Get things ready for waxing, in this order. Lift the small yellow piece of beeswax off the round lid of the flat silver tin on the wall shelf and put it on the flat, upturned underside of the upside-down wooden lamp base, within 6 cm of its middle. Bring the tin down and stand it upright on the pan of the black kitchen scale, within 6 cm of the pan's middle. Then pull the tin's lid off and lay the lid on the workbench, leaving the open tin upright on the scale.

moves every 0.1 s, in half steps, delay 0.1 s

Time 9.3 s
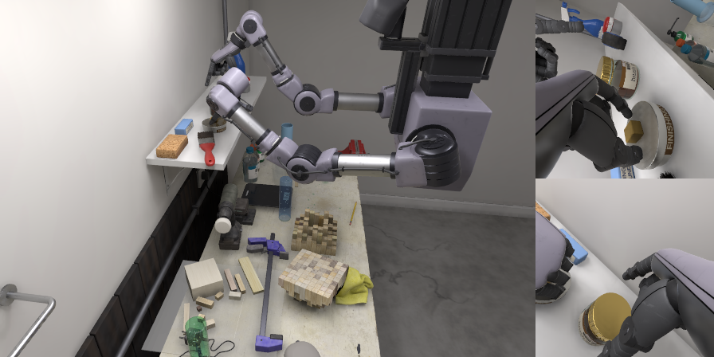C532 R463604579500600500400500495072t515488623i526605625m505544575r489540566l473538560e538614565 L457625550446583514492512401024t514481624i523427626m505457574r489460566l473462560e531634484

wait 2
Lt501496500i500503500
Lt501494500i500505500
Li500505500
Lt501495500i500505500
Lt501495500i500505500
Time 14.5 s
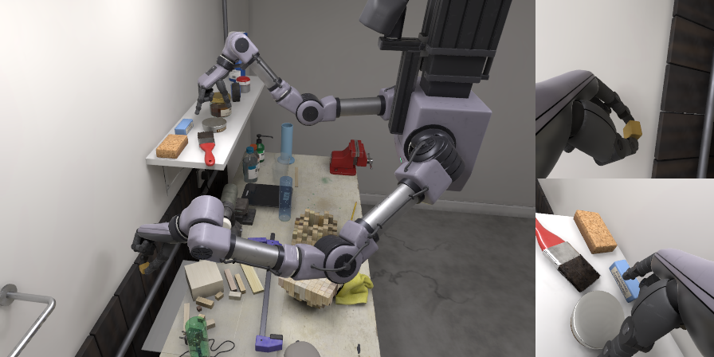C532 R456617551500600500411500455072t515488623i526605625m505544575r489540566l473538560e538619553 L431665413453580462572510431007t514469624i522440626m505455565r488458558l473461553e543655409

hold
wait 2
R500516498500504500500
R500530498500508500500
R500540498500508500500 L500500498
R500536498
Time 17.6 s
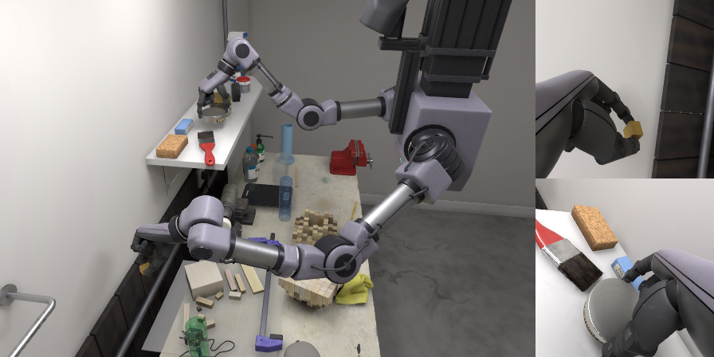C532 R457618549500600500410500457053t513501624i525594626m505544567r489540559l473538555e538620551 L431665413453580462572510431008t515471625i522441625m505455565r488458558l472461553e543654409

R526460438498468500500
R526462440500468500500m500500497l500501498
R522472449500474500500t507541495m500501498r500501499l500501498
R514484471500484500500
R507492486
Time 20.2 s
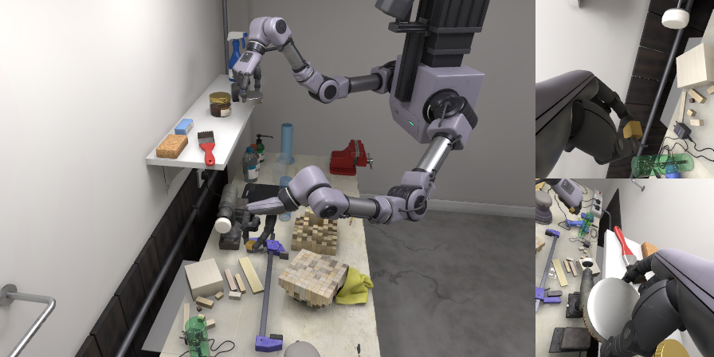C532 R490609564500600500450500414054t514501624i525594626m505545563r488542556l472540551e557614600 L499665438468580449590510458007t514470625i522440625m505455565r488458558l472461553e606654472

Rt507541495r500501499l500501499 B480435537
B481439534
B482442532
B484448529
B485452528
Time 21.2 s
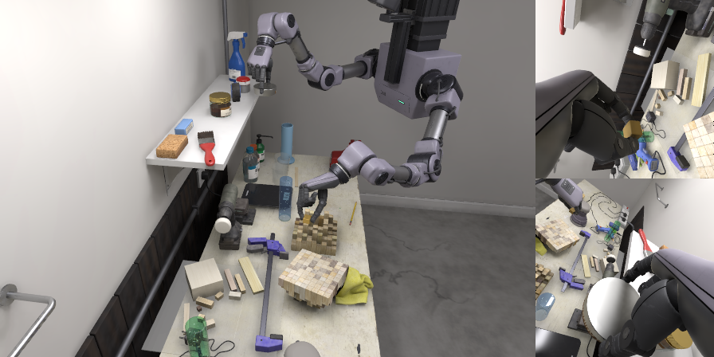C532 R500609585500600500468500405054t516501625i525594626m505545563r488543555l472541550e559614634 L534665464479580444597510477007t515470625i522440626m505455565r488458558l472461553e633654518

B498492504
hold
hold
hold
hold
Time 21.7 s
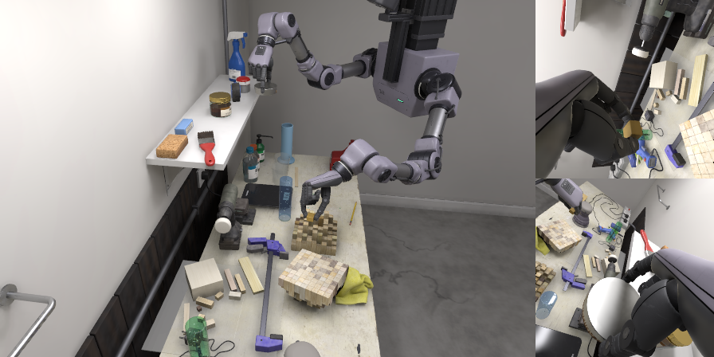C532 R500609586500600500469500405054t516501625i525594626m505545563r488543555l472541550e558614635 L535665465479580443597510478007t515470625i522440626m505455565r488458558l472461553e633654520

hold
L500524494500498500500
Rt504541495 L503552488
L509582485500494502500
L511594481500492502500
L517604479500492502500t501491498i499508498
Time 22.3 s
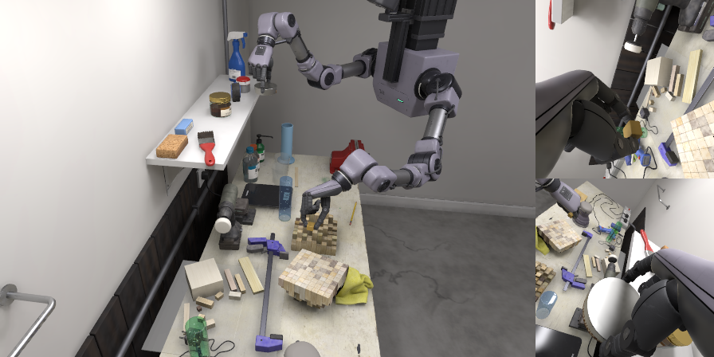C532 R500609586500600500469500405054t515501624i525594626m505545563r488543555l472541550e558614635 L536677462481580443598510481007t515470625i522440626m505455565r488458558l472461553e636659522

L519598481498492502500t501492498i499507498
L517588487498494500500
L511574493
L504554494
L502542496
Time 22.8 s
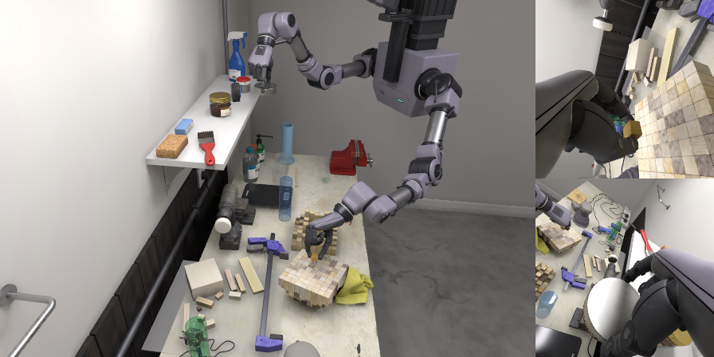C532 R500609586500600500469500405054t514501624i525594626m505545563r488543555l472541550e558614635 L540701458483579442598511486007t514469625i522439626m505455565r488458558l472461553e638664525

L500534498
L500526498500498500500
L500520498
L500514500
L500508500
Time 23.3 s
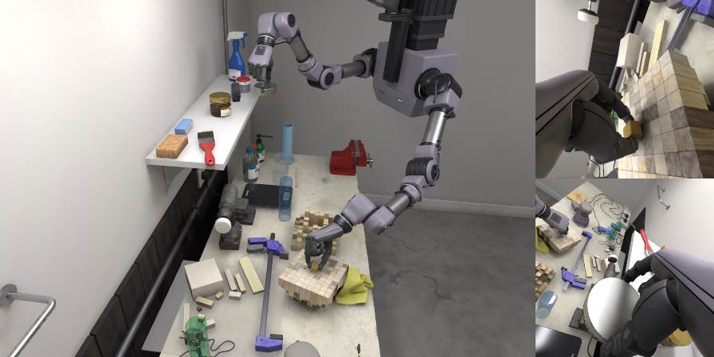C532 R500609586500600500469500405054t514501624i525594626m505545563r488543555l472541550e558614635 L540708458484579442599510487007t514469625i522439626m505455565r488458558l472461553e636665526

hold
Lt502492498i499508498
Lt503490497i499509497m500500499l500500499
R500504500 Lt502492498i499508498r500500499
R502522504496494500500 L500500500t501497499i500502499r500500499
R503546508492490499500 Lt499500500i500499500m500500501r500500501l500500501
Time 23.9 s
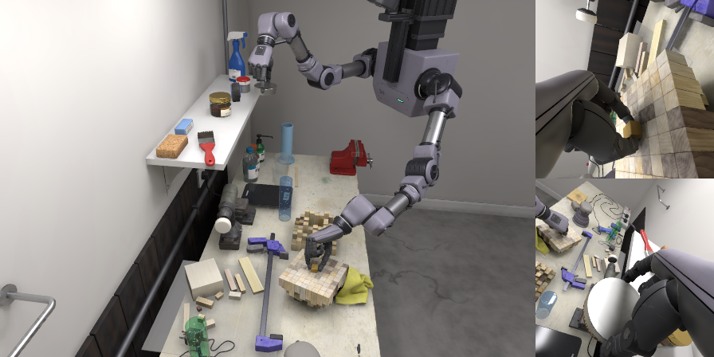C532 R500609586500600500469499405054t514501624i525594626m505545563r488543555l472541550e558617635 L540709458483579441599511487007t514470625i522440626m505455565r488458557l472461552e636665526

R505574516488486501500 Lt500501500i500499500m500500501r500500501
R509592521488484501500 Li500499500
R514602525490486501500t507541495 Lt500501500i500499500
R520600527492488501500 Lt500503500i500497500
R522602530494492502500 L500498500t501506500i501492500m500501503r500501502l500501502
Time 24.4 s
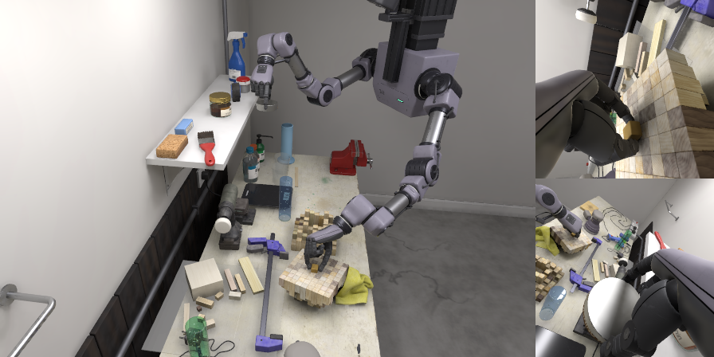C532 R503631591499599489481489402054t515501625i525594626m505545563r488543555l472541550e562642639 L540709458484579442599511487010t513472625i522438626m505455566r488458558l472461553e636665526

R522598530 L500496500t501508500i501489500m500501505r500501505l500501504
R522600530502500498500 L500484498t501510500i501489500m500500506r500501505l500501504
R522598530504502498500 L500470500t501510500i501490500m500500505r500501505l500501504
R520598527504502498500 L498456500t501510500i501491500
R518598529504502500500 L496452506500502502500t500510500i501490500m500500502r500501502
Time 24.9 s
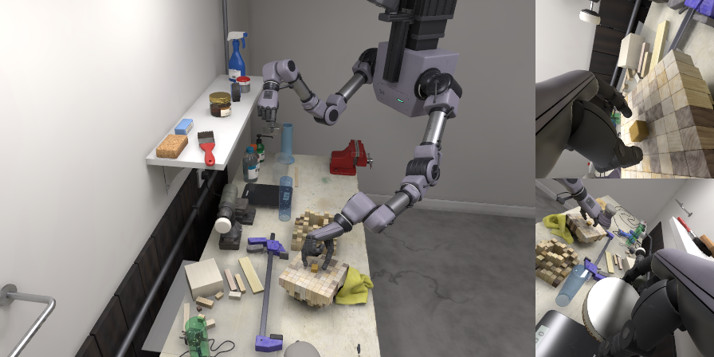C532 R509658599499599489483489402054t516500625i525594626m505545563r488543555l472541550e573663644 L540704458484579441599511487030t515485625i523423626m505456573r489459564l473462558e638664525

R514602529 L482454525500508504500t500511500i501490500m500500501
R514602527502498502500 L472462550502514506500t500511500i501489500r500500501
R510602525500494502500 L461464571501518510500t500511500i501489500
R507602519498494502500t504541495 L458464583501522512500t500511500i501490500
R498604504500494500500 L457464593501524514500t500509499i501492499
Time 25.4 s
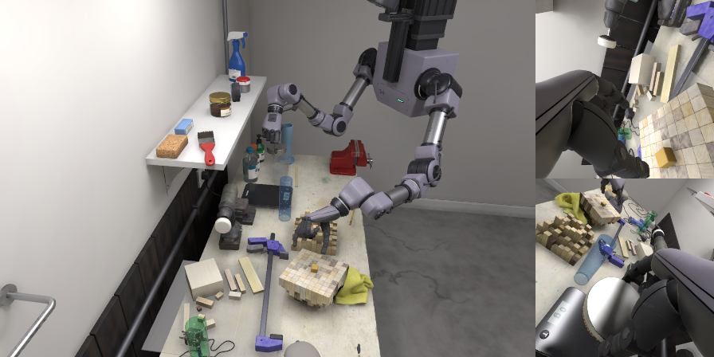C532 R512686606498599490485490402054t516500625i525594626m505545563r488543555l472541550e584678652 L533693469473578444596516476056t515502625i525405626m505456574r489460566l473462559e638667527

R485598485502494498500 L464466592501524514500
R473584460506496498500 L466464592503524516500i500498500
R464568443510496499500 L471464594503526514500
R466558438510494499500 L477466597501526514500
R472554444510494501500 L481468601501526514500
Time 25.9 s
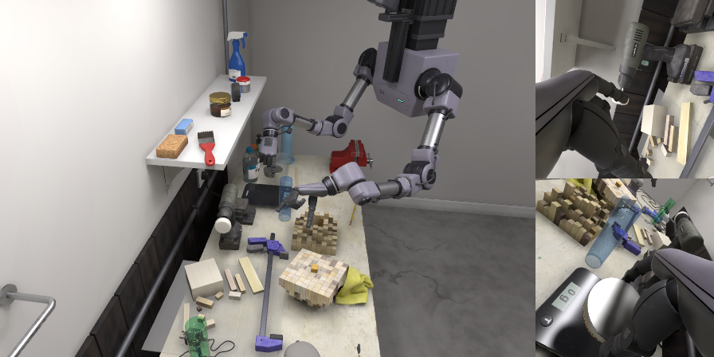C532 R507709598500600495489495401054t515501624i525594626m505545563r488543555l472541550e580674650 L524683495451574453585528456066t515509624i525399626m505456574r489460566l473462559e638674534

R483552463508496501500 L489476603501526514500
R492550477506498500500 L495482602499526512500
R497544490 L503488604499526510500
R500536496500500502500 L507494607497526510500
R500528500 L513502605495526508500
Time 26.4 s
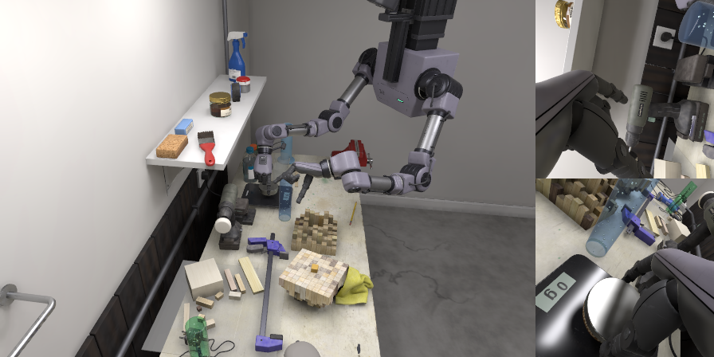C532 R504723591501600501492501400054t515501624i525594626m505545563r488543555l472541550e575668647 L521677523434567466569537437066t515509624i525399626m505456574r489460566l473462559e639682544

R500524500 L519510606496524506500
R498516500 L523518602494524506500
R500512500 L529526602492524505500
R500508500 L531532596490522503500
L534538595488522501500
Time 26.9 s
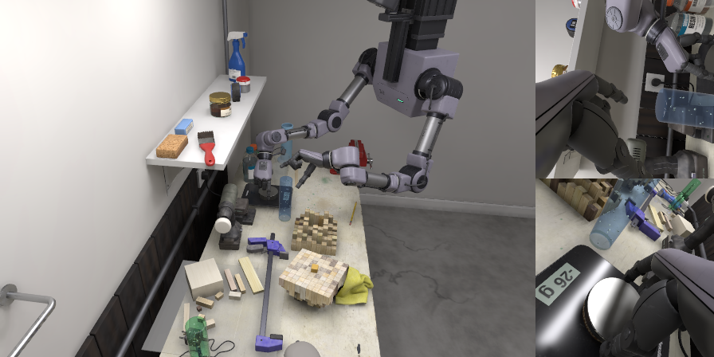C532 R504728591500600500492500400054t515501624i525594626m505545563r488543555l472541550e575668647 L527681552424561477551535422066t515509624i525399626m505456574r489460566l473462559e645691559

L532544590486522501500
L528552590484524501500
R502504502 L514564581484526501500
L501576574482528503500
L484584561482526503500
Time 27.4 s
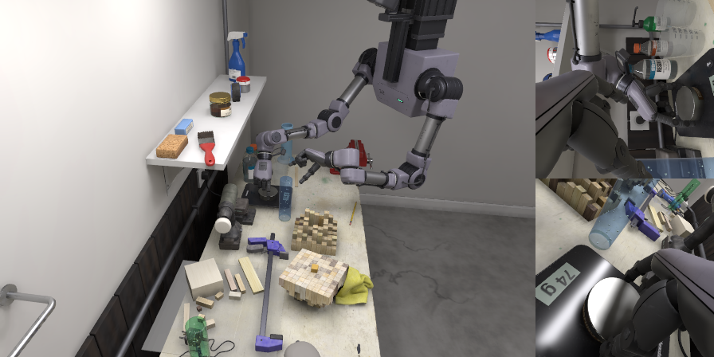C532 R504728591500600500492500400054t515501624i525594626m505545563r488543555l472541550e575668647 L532695575419557485533523408066t515509624i525399626m505456574r489460566l473462559e649696578

L470588552484526501500
L463586548486524501500
L459580545488522503500
L461566535492516501500
L469542520496510502500
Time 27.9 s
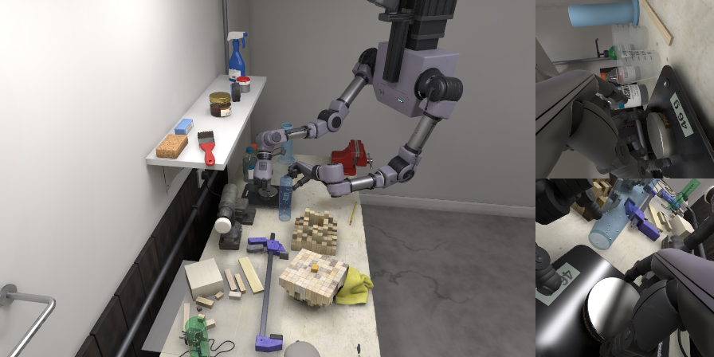C532 R504728591500600500492500400054t515501624i525594626m505545563r488543555l472541550e575668647 L523718589415553496511511401066t515509624i525399626m505456574r489460566l473462559e639694586

L483522509
hold
hold
hold
Rt505531498i497467498 L482514499
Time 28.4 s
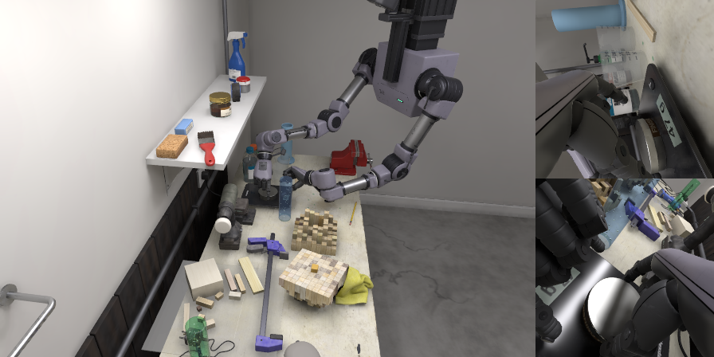C532 R504728591500600500492500400054t515501624i525594626m505545563r488543555l472541550e575668647 L520721591415553498508510401066t515509624i525399626m505456574r489460566l473462559e637693586

Rt502511501i499489501 L466528498
Rt500499500i500501500 L456532499
R502502502 L460530499
R500500500i500501500 L464522500
R496496500t500500501 L472514500
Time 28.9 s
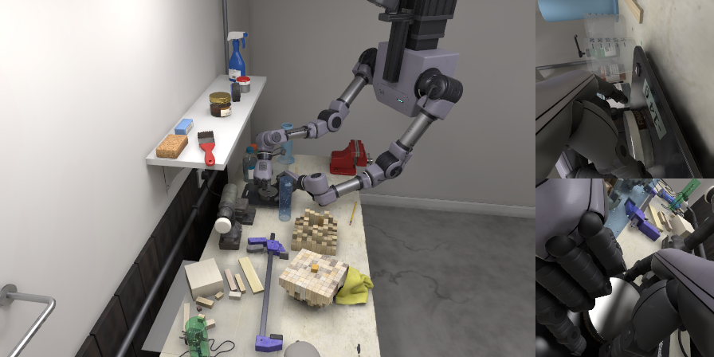C532 R504728591500600500492500400058t514498624i525596626m505545563r488543555l472541550e575668647 L511728591415553498508510401066t515509624i525399626m505456574r489460566l473462559e626688583

Rt500498500i500502500 L478508498
Rt500493499i500506500m500499503r500499503l500499502 L484506499
Rt501492499i501507499m500499507r500499505l501498505
Rt501494499i501503499m500498507r500499505l501498506
Rm500500506r500499506l500498505
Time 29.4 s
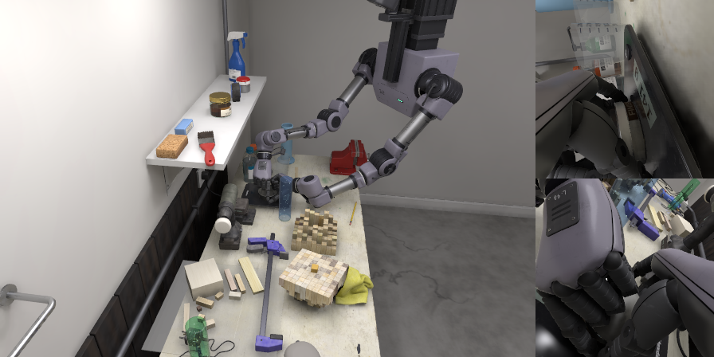C532 R503727591500600500492500400068t515490624i526602625m505543568r488542559l473539554e574668647 L507730591415553498508510401066t515509624i525399626m505456574r489460566l473462559e622686582

Rm500500504r500499505l500499504 L500500500
Rm500501503r500499504
hold
Ri501505498m500500501l500500501
Rr500500501
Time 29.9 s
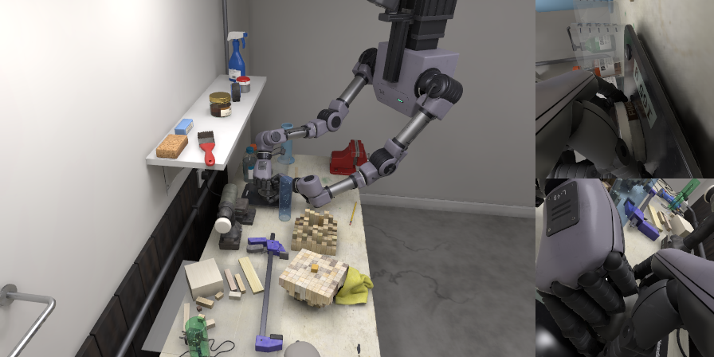C532 R503727591500600500492500400067t515489623i525599626m505544574r489540565l473537559e574668647 L507730591415553498508510401066t515509624i525399626m505456574r489460566l473462559e622686582

hold
Ri500504499
Rt500507501i500500499 Lt500495501i500503500
Rt500509501i500498500 Lt500494500i499505500
Ri500496500 Lt500494500
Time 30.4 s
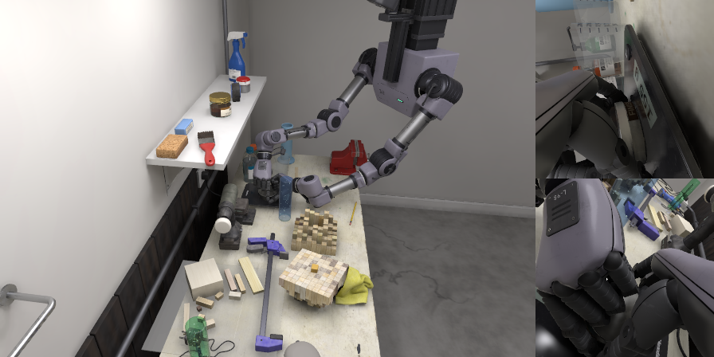C532 R503727591500600500492500400063t515493624i525600626m505543574r489540566l473537560e574668647 L507730591415553498508510401063t515506624i525402626m505456574r489460566l473462559e622686582

Rt500506500i500496500 Lt500496500i500504500
Rt500505500i500496500 Lt500495500i500504500
Rt500501500i500496500 Lt500494500i500504500
Rt501517501i499484502m500500499r500500499l500500499 Li500504500
Rt501535498i497466499m500500497r500500497l500500497 Lt500498500i500499500
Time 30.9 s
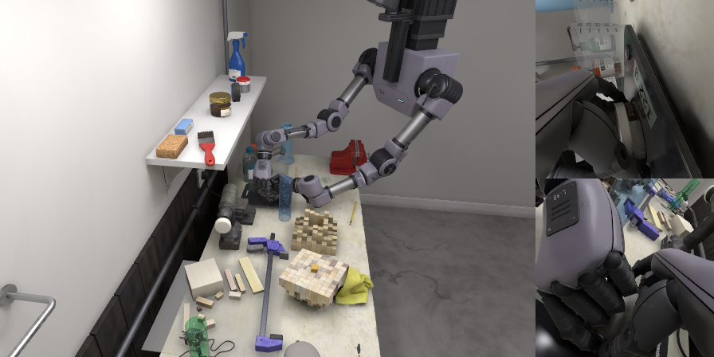C532 R503728591500600500492500400056t515499624i525596626m505543574r489540566l473537560e574668647 L507730591415553498508510401052t515499624i525407626m505456574r489460566l473462559e622686582

Rt503550492i496453493 Lt501483500i499516500m500500499r500500499l500500499
Ri496453493m500500497r500500497l500500497 Lt501465497i497534497m500500497r500500497l500500498
Rt507548491i496452492m500500497r500500497l500500498 Lt503452491i496547490l500500497
Rm500500497l500500498 Li496545490m500500497r500500497
Rm500500497r500500497l500500498 L500502500t504451490i496546489m500500497r500500497l500500498
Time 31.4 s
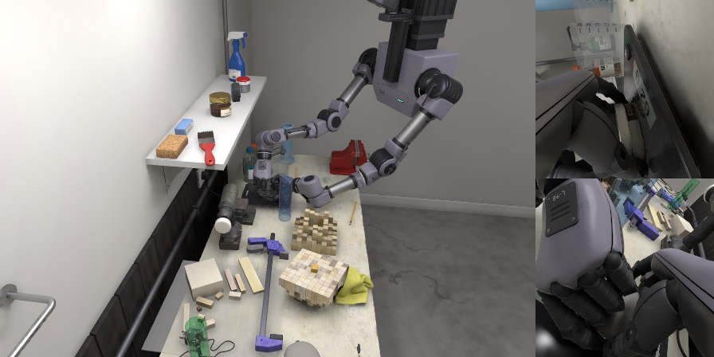C532 R503727591500600500492500400051t512503625i525595626m505544569r489540561l473537555e574668648 L507730591415553498509510401048t514496624i524411626m505456571r489460563l473462557e622686582

R500498498 L498504500m500500497l500500498
R500496498m500500497r500501497l500501498 L498508500t505452489m500500497r500500497l500500498
R502492498 L500512502
R502490498t508547491m500500497r500501498l500501498 L500516502m500500497r500499497l500499498
R502490498 L502520502
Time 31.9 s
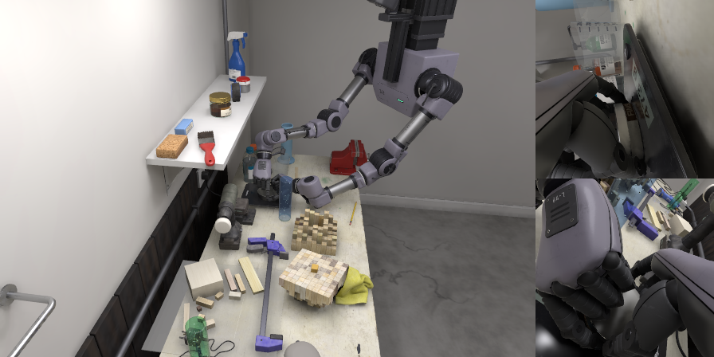C532 R503727591500600500491500400051t512503625i525595626m505544565r488541557l473538553e574668648 L506730590415552498509511401047t512495624i524410626m505456567r489460559l473462554e622686582

R502486498 L502522502496502498500t506453489m500500497r500499498l500499498
R502484498t508547491m500501499r500501499l500501499 L502526502
L502528502
R502496500 Lm500499499r500499499l500499499
hold
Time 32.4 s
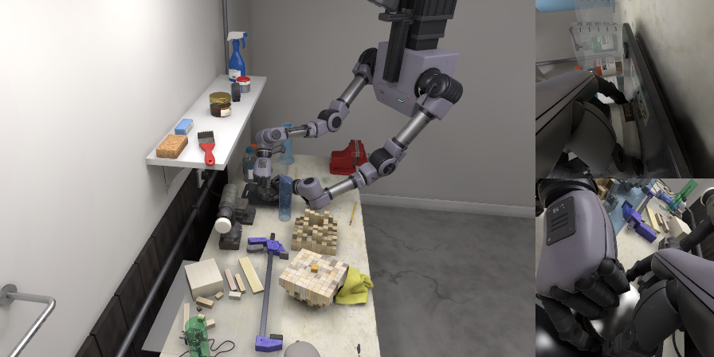C532 R503725590500600500492500400052t513503625i525595626m505544563r488543556l472540551e575668647 L506731590414551500507513401046t510494624i524410625m505456564r488458557l473461552e621685581

hold
hold
Rt508540494i496458495l500501500 L504518504t504476498i498525498
Rt508535496i496463497 L504508504t500499500i500500501
Rt508532497i497467498 L504502504t500501500i500499500
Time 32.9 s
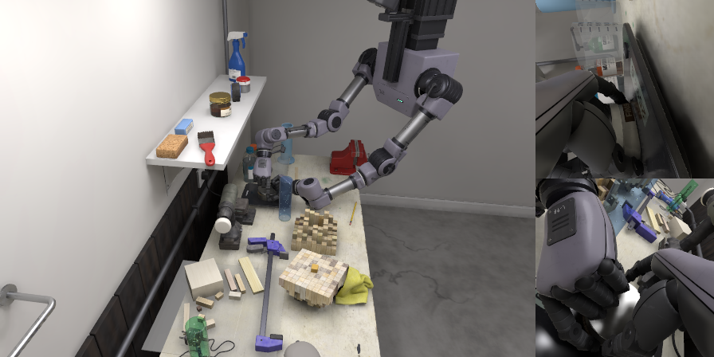C532 R503725590500600500492500400052t514502625i525595626m505545563r488543556l472540551e575668647 L506731590414552500507513401048t510495624i524410626m505455563r488457556l472460551e621686581

Rt507530498i497469499 L502498504i500499500
Rt505528498i497471499 L502496502t500499500i500499500
Rt504527499i497473500 L502496500t500499500i500499500
Rt503526499i497474500 L512496499t500504500i500496500m500500501r500500501l500500501
Rt502525499i497475500 L522494500t503510500i501492500m500500503r500502505l500501504
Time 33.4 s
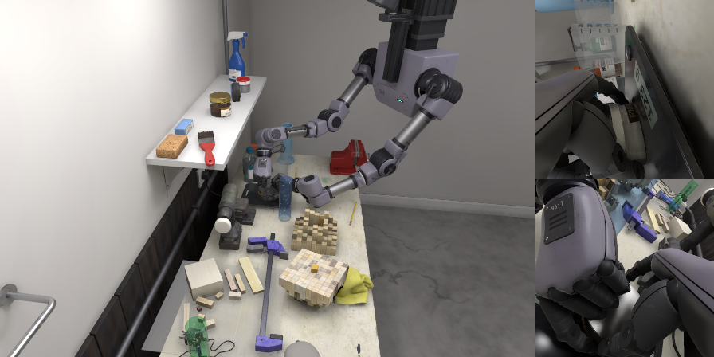C532 R503725591500600500492500400053t517501625i525595626m505545563r488543556l472540551e575668647 L507730591415553498508510401051t510497624i525407626m505455563r488457556l472460551e623687582

L536488500t504511500i501490499m500501509r500501505l501502505
R500498500t502525499i497476500 L546480501t504508500i501493499m500500507r500501505l501502506
R500486500 L562472504502494502500i500498499m500500506r500501505
R500472500 L576466507504492506500t502500500i500501500m500500504r500501504l500500503
R502458502 L584460508500496506500m500501503r500501503
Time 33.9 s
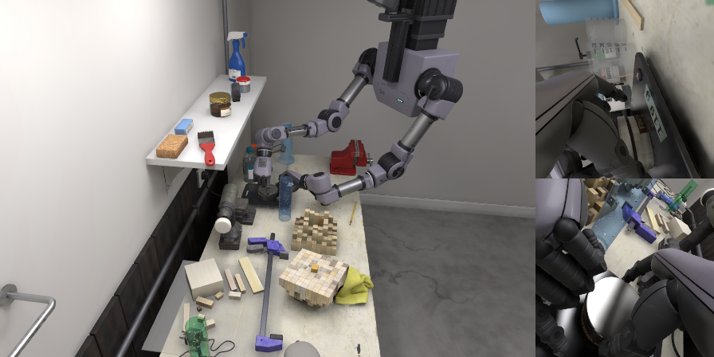C532 R503722590500600500492500400053t516501624i525595626m505545563r488543556l472540551e575668647 L519724591415552496511510401068t514510624i526397625m505456572r489460564l473463558e640694588

R502450502t502524499 L578454505494502504500i500502501
R508458507500492500500 L554454498496504498500r500500501
R515472513500486500500 L536458495502506494500
R519486517500484500500i497477500 L517474493504506494500
R519492515500484500500
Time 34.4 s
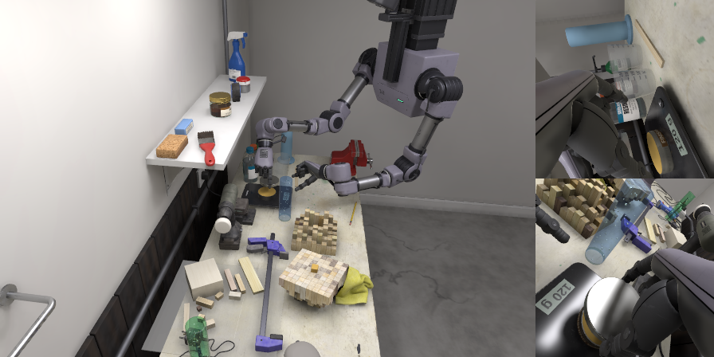C532 R506713593500600500499500400053t515501624i525595626m505545563r488543556l472540551e577670647 L535713591415553497509509401066t515509624i525399626m505457574r489460566l473462559e651697588

R511498511500488500500 L500498500
R504500504
hold
hold
B499500501
B493498508
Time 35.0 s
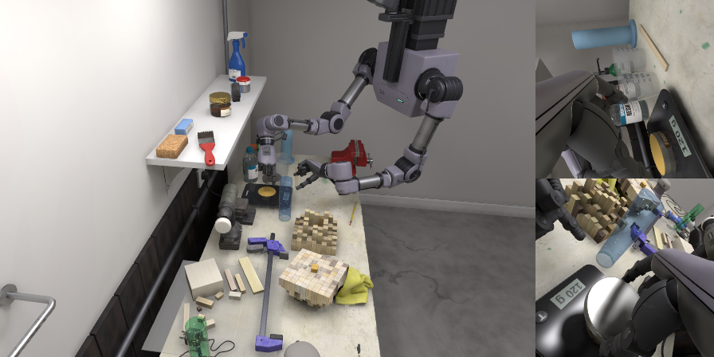C532 R508712594500600500505500400053t515501624i525595626m505545563r488543556l472540551e577670648 L536713591415553498508509401066t515508624i525399626m505457574r489460566l473462559e651697588

B481494522
B467489537
B455484550
B447481558
B444480562
